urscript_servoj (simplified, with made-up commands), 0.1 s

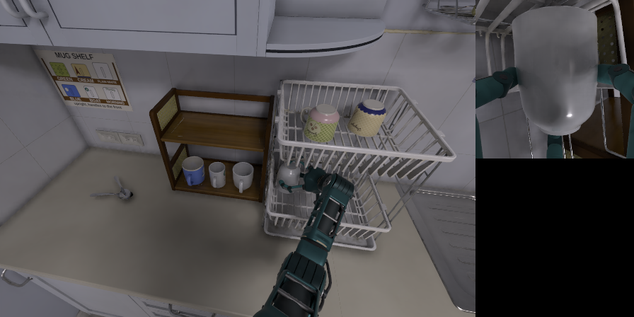R joints 34 41 66 23 -63 -105, 697 -220 139, 75 54 -38, -27 78 56, 79, tips 0 -48 152, 47 27 152, -36 21 151. Torso joints 672. Base. Head -1 41. Camera 115 -3 725, 75 -2 -66, -2 -100 0
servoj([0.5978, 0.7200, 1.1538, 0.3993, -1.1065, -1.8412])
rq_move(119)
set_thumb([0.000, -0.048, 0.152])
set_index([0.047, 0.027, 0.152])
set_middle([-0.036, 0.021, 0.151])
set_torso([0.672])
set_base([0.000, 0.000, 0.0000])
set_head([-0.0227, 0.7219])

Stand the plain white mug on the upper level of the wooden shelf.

servoj([0.6171, 0.6636, 1.2853, 0.4280, -1.1313, -1.8969])
rq_move(145)
set_thumb([0.000, -0.019, 0.144])
set_index([0.006, -0.001, 0.136])
set_middle([-0.011, 0.009, 0.143])
